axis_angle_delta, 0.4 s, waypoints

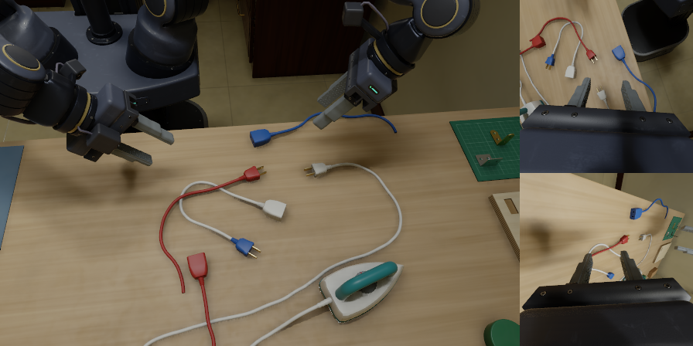R 447 161 878, 0 67 -74, -24 72 65, 47. L 423 445 920, -2 -54 -84, -91 35 -21, 52. Camera 816 260 1400, -50 11 -86, 13 99 5

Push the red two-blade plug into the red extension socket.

right position: 0.8 3.9 -0.8; rotation: -0.13 -0.57 0.81 28.6
left position: 2.2 -1.2 -0.7; rotation: 0.33 -0.06 -0.94 18.6
